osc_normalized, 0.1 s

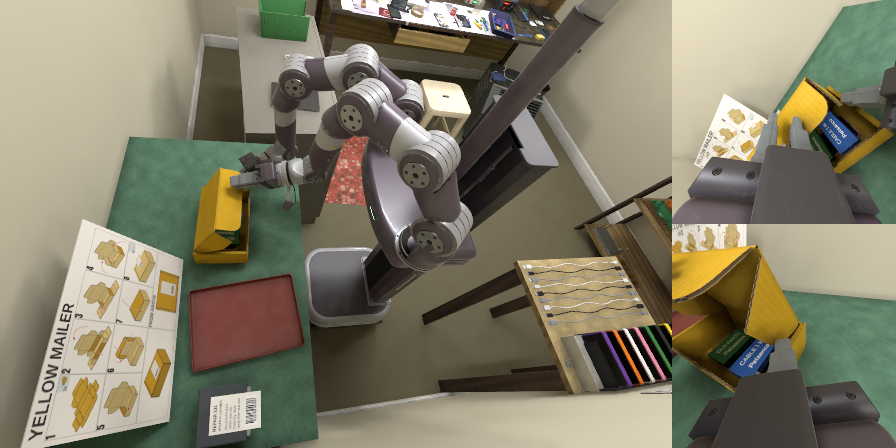R 541 -146 90, 82 48 -30, 52 -85 5, 0. L 504 -66 215, 93 -3 -37, -35 -38 -86, 20. Base. Camera 439 467 946, -24 -47 -85, -97 12 21

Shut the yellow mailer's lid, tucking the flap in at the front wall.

[0.000, 0.000, 0.000, 0.000, 0.000, 0.000, 0.99, 0.015, 0.006, -0.011, 0.048, 0.041, -0.022, 0.43, 0.000, 0.000, 0.000]
